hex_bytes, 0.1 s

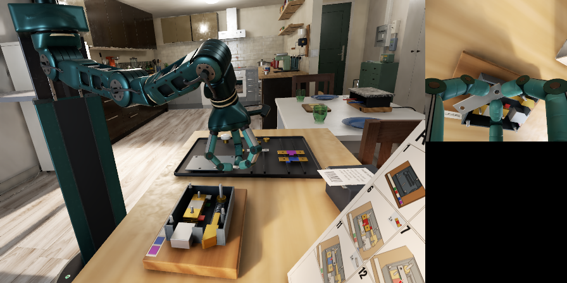R 40 244 503, 11 97 -22, -25 -19 -95, 20, tips 0 -19 136, 15 8 136, -16 9 136. Base. Camera 1154, -2 33 95, 100 7 0

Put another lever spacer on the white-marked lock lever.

77F8AF82782C78E9B6F71800800800800800800800800800800800800
